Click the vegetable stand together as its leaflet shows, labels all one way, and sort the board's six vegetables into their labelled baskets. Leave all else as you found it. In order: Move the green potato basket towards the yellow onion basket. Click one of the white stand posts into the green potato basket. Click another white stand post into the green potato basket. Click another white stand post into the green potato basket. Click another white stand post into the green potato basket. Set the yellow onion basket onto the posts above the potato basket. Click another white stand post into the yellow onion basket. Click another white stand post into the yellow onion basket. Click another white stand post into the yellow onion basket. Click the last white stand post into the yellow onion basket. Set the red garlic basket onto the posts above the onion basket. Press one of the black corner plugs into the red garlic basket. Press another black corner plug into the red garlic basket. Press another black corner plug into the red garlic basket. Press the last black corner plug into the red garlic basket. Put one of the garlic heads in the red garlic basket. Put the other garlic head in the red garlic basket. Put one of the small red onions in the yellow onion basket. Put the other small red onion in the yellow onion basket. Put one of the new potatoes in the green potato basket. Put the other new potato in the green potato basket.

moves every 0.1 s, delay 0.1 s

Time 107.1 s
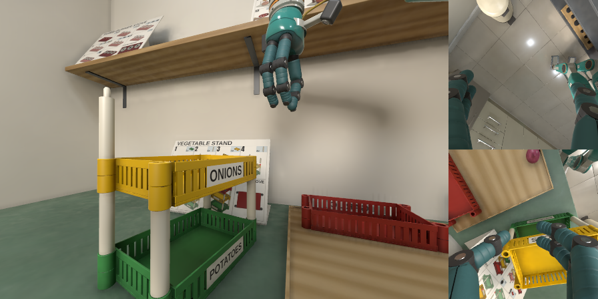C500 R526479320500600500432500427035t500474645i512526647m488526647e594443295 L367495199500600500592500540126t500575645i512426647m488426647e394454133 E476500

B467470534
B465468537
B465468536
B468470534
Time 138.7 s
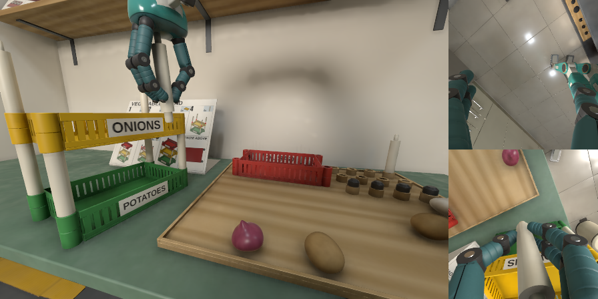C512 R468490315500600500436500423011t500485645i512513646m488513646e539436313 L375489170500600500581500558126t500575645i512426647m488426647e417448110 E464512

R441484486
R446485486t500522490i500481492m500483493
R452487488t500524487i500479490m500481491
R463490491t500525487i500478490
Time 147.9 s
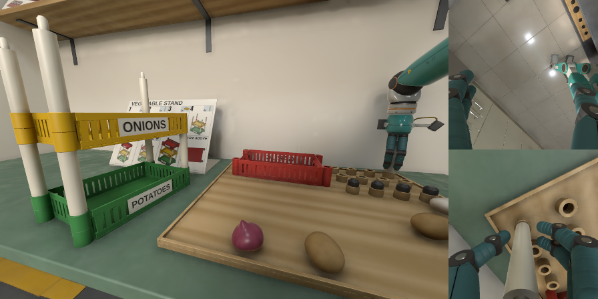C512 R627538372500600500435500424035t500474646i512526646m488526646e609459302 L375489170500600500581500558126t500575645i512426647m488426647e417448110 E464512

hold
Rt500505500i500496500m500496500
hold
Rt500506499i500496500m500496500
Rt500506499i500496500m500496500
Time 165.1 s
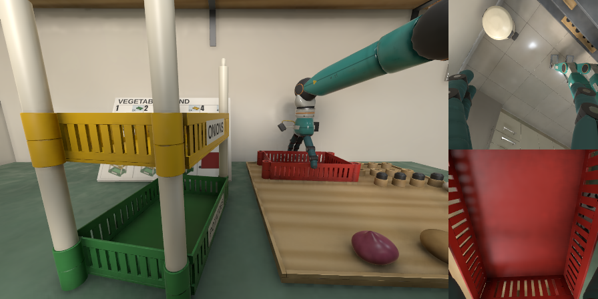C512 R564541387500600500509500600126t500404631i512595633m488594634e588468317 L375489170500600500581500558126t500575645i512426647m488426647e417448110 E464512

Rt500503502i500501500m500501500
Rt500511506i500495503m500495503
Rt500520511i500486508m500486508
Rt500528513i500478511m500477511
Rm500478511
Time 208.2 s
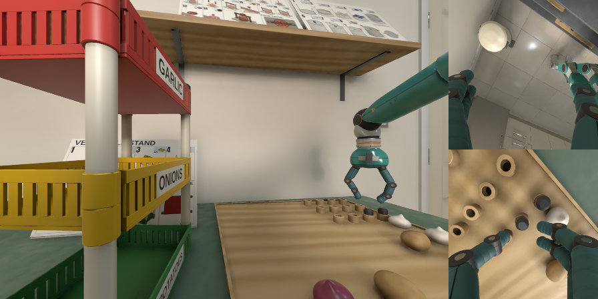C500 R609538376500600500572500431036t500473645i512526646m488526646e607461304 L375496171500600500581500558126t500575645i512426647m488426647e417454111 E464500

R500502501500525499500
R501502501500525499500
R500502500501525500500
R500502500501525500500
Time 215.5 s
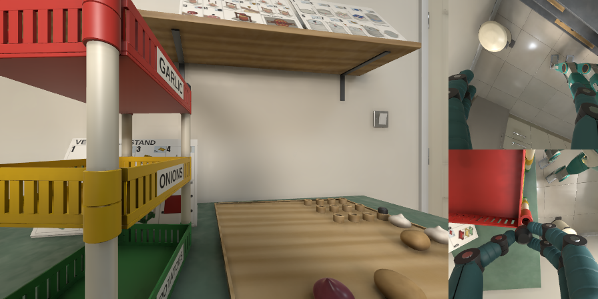C500 R435455279501600500510500401013t500483645i512513646m488511646e504425278 L375495171500600500581500558126t500575645i512426647m488426647e417454111 E464500

hold
hold
R504506500498500499500
R508512500497500497500
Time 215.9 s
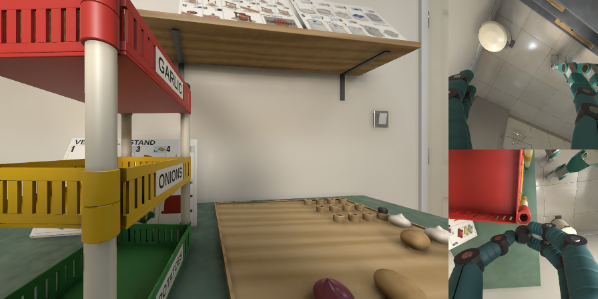C500 R435455279500600500510500401013t500482645i512513646m488512646e505425279 L375495171500600500581500558126t500575645i512426647m488426647e417454111 E464500

R507513501497500498500
R503511501
R501510500500500500500
R500510499501500501500
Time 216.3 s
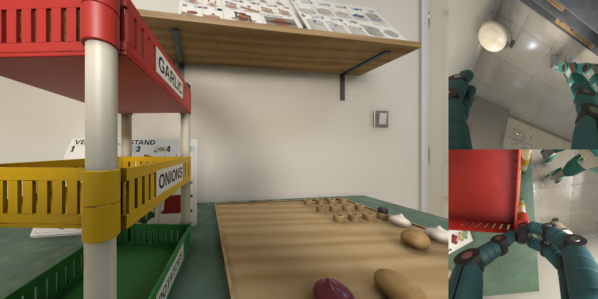C500 R438460279503600497510497401013t500482645i512513646m488512646e507426283 L375495171500600500581500558126t500575645i512426647m488426647e417454111 E464500

R500511500502500502500
R500512500503500503500
R500513500
R500514500t500520492i500483493m500485494
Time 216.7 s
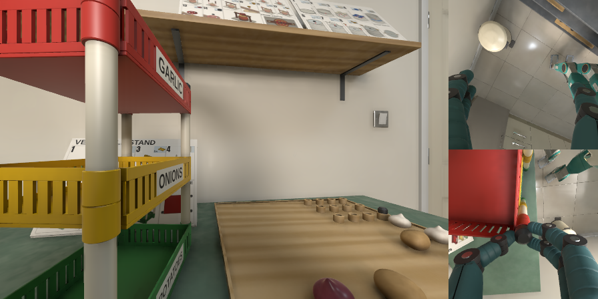C500 R438464279499600500510501401013t500482645i512513646m488511646e510425286 L375495171500600500581500558126t500575645i512426647m488426647e417454111 E464500

R500514500t500523490i500482493m500484493
R499513501t500526487i500481492m500482492
R499508501t500528486i500480491m500481491
R500503501
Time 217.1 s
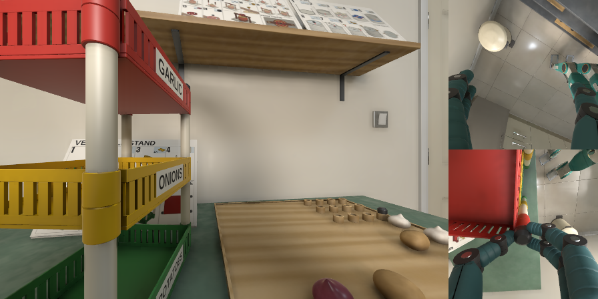C500 R438465279499600500510500401013t500482645i512512645m488511645e510426287 L375495172500600500581500558126t500575645i512426647m488426647e416454112 E464500

R500498500
R500494500
R500494500
hold
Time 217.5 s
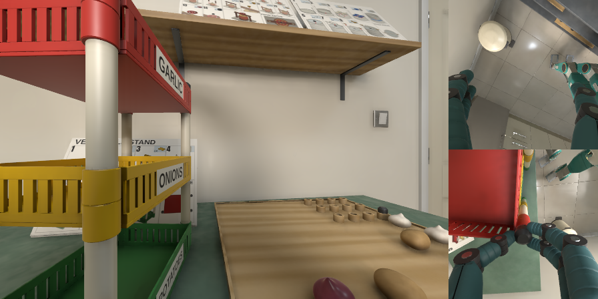C500 R438463279500600500510500401013t500482645i512513646m488511646e510425286 L375495171500600500581500558126t500575645i512426647m488426647e417454111 E464500

Rt500522490i500483493m500484493
hold
Rt500518493i500486495m500487495
R500503499t500506498i500495498m500496498
R500506499t500499500i500501500m500501500
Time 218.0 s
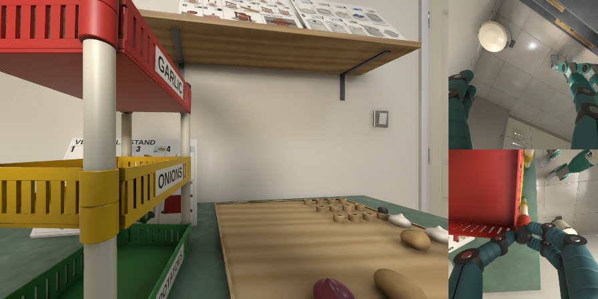C500 R438464279500600500510500401015t500481645i512513646m488512646e510425286 L375495171500600500581500558126t500575645i512426647m488426647e417454111 E464500

Rt500498500i500502500m500502500
Rt500498500i500503500m500503500
Rt500497500i500504500m500504500
R501499501t500491500i500511500m500513500
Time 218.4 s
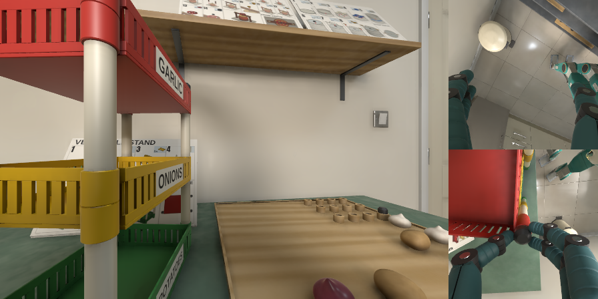C500 R438464279500600500510500401020t500478645i512516646m488515646e510425286 L375495171500600500581500558126t500575645i512426647m488426647e417454111 E464500

R504486503t500492500
R511474506500498500500t500497500i500507500
R528479514500493500500
R546490524500489500500e544490527
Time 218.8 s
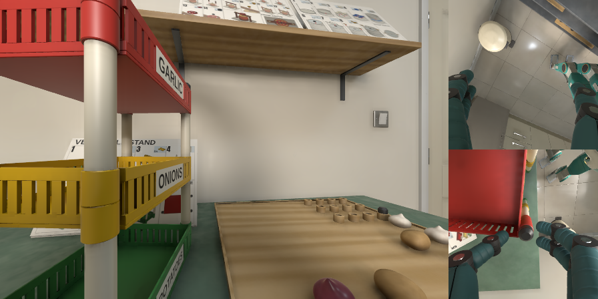C500 R446457283499600500517501402036t500473645i512526646m488526646e515423288 L375495171500600500581500558126t500575645i512426647m488426647e417454112 E464500

R555497531499488500500e555495532
R556499531499488499500
R555505530499488498500
R555498528500488500500
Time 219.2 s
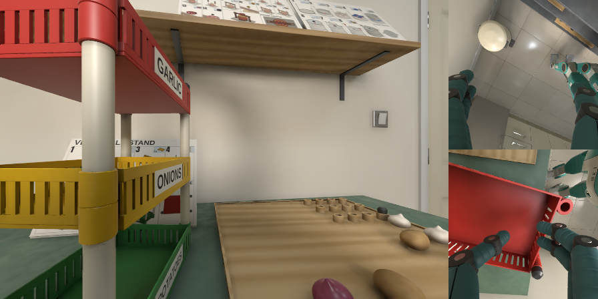C500 R471456296499600500535500406036t500473645i512526646m488526646e539422300 L375495171500600500581500558126t500575645i512426647m488426647e417454111 E464500

R556500529500489499500
R556502529500489499500
R555505529500489499500
R554508529500489499500e550515506
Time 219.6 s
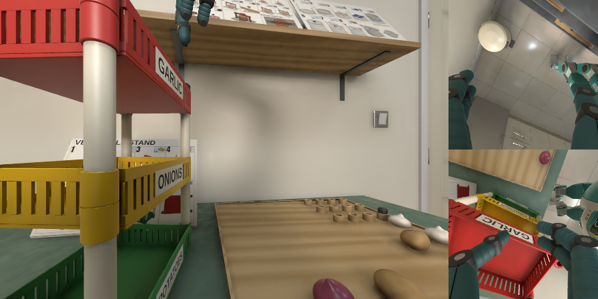C500 R495457310499600500550501414036t500473645i512526646m488526646e562428307 L375495171500600500581500558126t500575645i512426647m488426647e417454111 E464500

R553514528500489499500e549517503
R552521527500489499500e547520501
R549528527500489499500
R548531525500490499500
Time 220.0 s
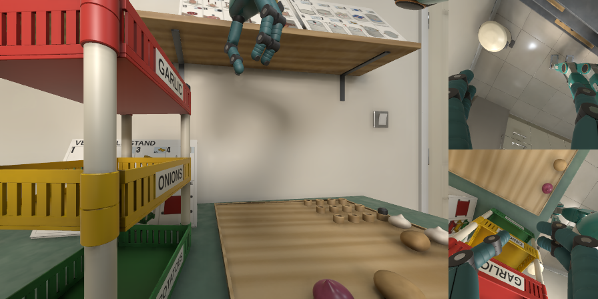C500 R517467322499600500564501423036t500473645i512526646m488526646e583437308 L375495171500600500581500558126t500575645i512426647m488426647e417454111 E464500

R547532524500490499500
R547533524500490499500
R547533525500490500500
R547533525500490500500
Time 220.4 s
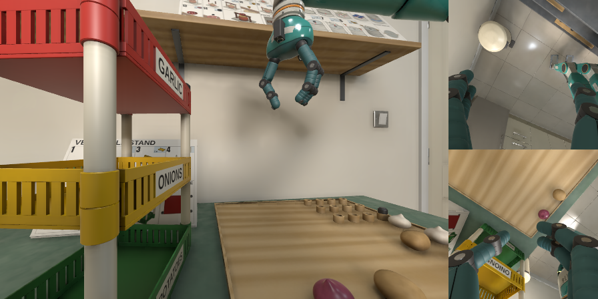C500 R535480331499600500573501432036t500473645i512526646m488526646e601447303 L375495171500600500581500558126t500575645i512426647m488426647e417454111 E464500

R547534524500490499500
R547534524500490499500
R546533525500490500500
R547533525500490500500
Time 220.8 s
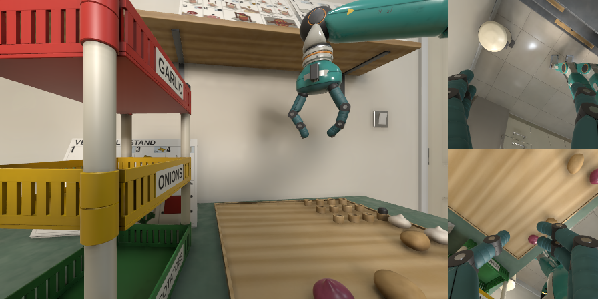C500 R556495342499600499583500444036t500473645i512526646m488526646e612454296 L375495171500600500581500558126t500575645i512426647m488426647e417454111 E464500

R547533524501490500500
R547533524501489500500
R547533524500489499500
R547533525500490499500
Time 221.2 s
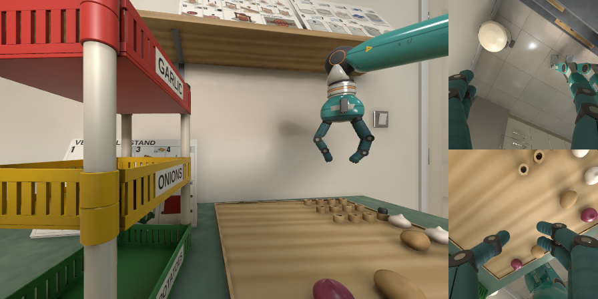C500 R579511355500600499591500459036t500473645i512526646m488526646e617456291 L375495171500600500581500558126t500575645i512426647m488426647e417454111 E464500

R547533525501490500500
R547533524501490500500
R547533524500490500500
R546533524500490500500
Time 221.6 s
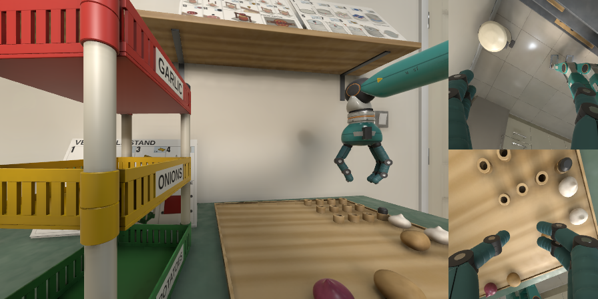C500 R597524364499600499596501471036t500473645i512526646m488526646e617457293 L375495171500600500581500558126t500575645i512426647m488426647e417454111 E464500

R547533525501489499500
R545532524501490499500e481509524
R540529521500491499500
R531525519501492500500
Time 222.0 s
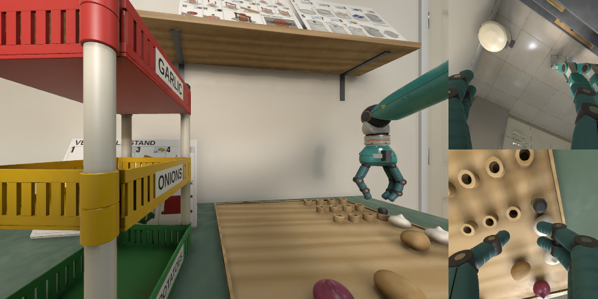C500 R618540376500600499599500487036t500473645i512526646m488527646e609462302 L375496171500600500581500558126t500575645i512426647m488426647e417454111 E464500

R518528510
R507526505
R501516501
hold
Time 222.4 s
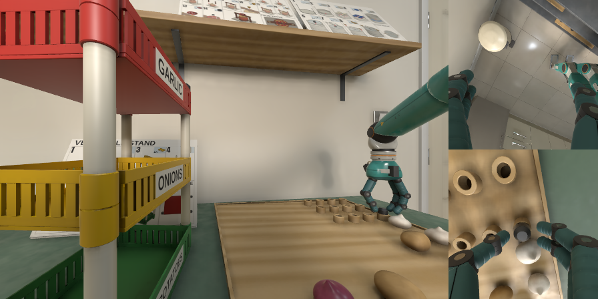C500 R621549378499600500599501489036t500473645i512526646m488527646e604469308 L375496171500600500581500558126t500575645i512426647m488426647e417454111 E464500

hold
hold
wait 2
Rt500505500i500496500m500496500
hold
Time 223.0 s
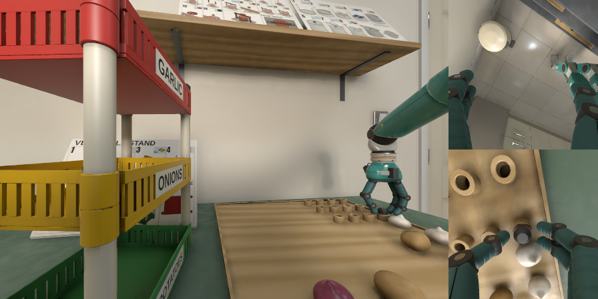C500 R621549378499600500599501489032t500475645i512524646m488525646e605468308 L375496171500600500581500558126t500575645i512426647m488426647e417454111 E464500

Rt500505500i500496500
Rt500505500i500496500m500496500
Rt500505500i500496500
Rt500505500i500496500m500496500
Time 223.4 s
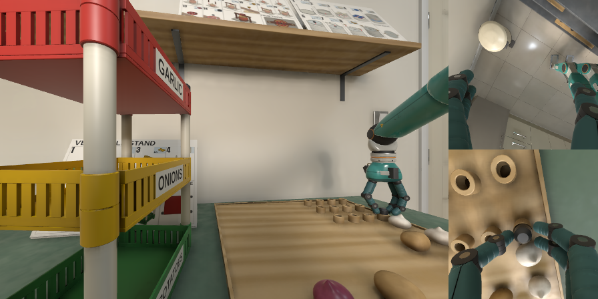C500 R621549378499600500599501489022t500481645i512520646m488521646e605468308 L375496171500600500581500558126t500575645i512426647m488426647e417454111 E464500

Rt500500501i500496500m500496500
Rt500499500i500496501m500496501
Ri500496500m500496500
Ri500501500m500496500
Ri500501500m500495500
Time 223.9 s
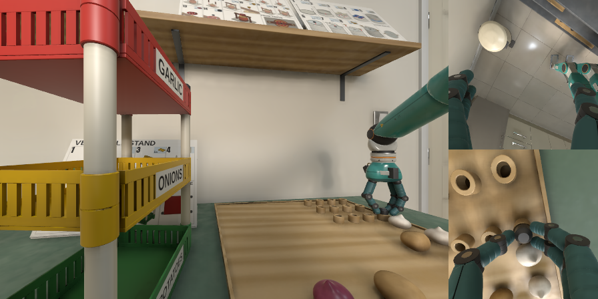C500 R621549378499600500599501489019t500480646i512516647m488516646e605468308 L375496171500600500581500558126t500575645i512426647m488426647e417454111 E464500

hold
Rm500495500
Rt500501500i500499500m500499500
Rt500510497i500492498m500494498
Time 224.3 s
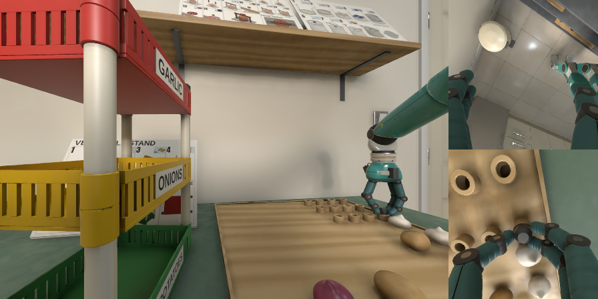C500 R621549378499600500599501489018t500480646i512517647m488512647e605468308 L375496171500600500581500558126t500575645i512426647m488426647e417454111 E464500

Rt500515495i500489496m500491496
R498492500t500515494i500489495m500490495
R496477498t500516493i500487495m500488495
R487467491500503500500t500518491i500484493m500487494
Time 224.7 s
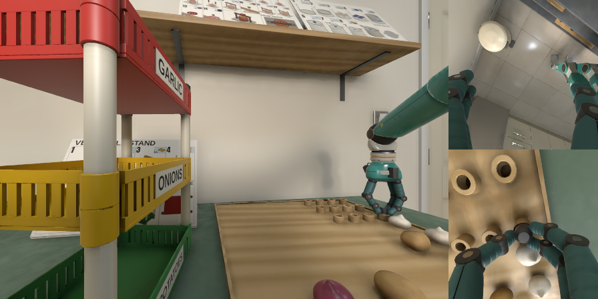C500 R620546377499600500599501489013t500483645i512516646m488510645e606466306 L375496171500600500581500558126t500575645i512426647m488426647e417454111 E464500

R473466482500506500500m500488495
R463466476500508500500t500520491i500481493m500486494
R458464473500509500500t500522489i500479491m500484493
R456463471500510500500t500525488i500477490m500482492
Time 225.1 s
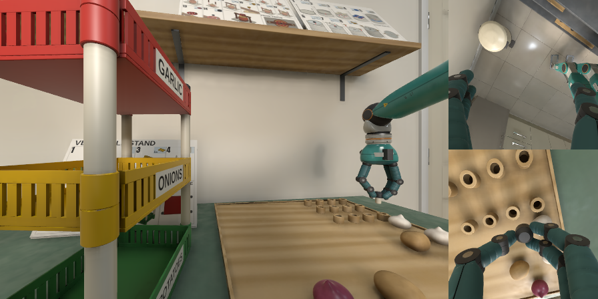C500 R606528368500600501598500478012t500484644i512516646m488510645e616458294 L375496171500600500581500558126t500575645i512426647m488426647e417454111 E464500

R455462471499510500500t500525487
R455462471499510501500
R455462471499510501500
R455462470499510501500
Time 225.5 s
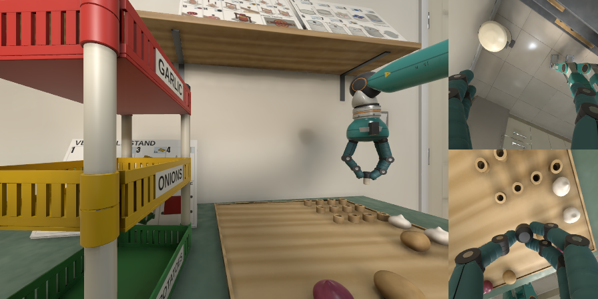C500 R587511355500600502593500464011t500484644i512516646m488509645e621457287 L375496171500600500581500558126t500575645i512426647m488426647e417454111 E464500

R455461470499510501500e498500503
R455461471498510500500e493499509
R454461471497510499500
R454462471496510499500
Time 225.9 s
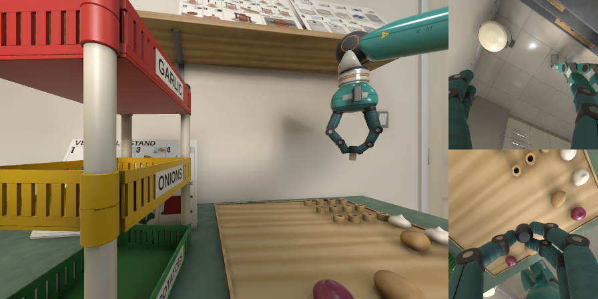C500 R570496343501600501588500452011t500484644i512516646m488509645e618455290 L375495171500600500581500558126t500575645i512426647m488426647e417454111 E464500

R454461471496510499500
R456464472496509499500
R463470477496508499500
R469474480497507499500e477485514
